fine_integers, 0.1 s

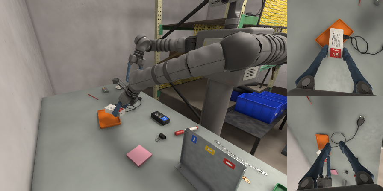R 510 -269 186, 34 -1 -94, -94 -7 -34, 31. L 646 -91 85, 29 -53 -80, -85 -53 5, 49. Camera 779 534 450, -37 -83 -41, -91 41 -1
51030,-26936,18622,-21093,19714,-3891,3100,64604,-9064,8511,23585,-12905,7570,4916

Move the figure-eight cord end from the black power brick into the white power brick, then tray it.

51033,-26942,18616,-21091,19712,-3876,3100,67957,-10926,7530,21728,-14889,7103,3900
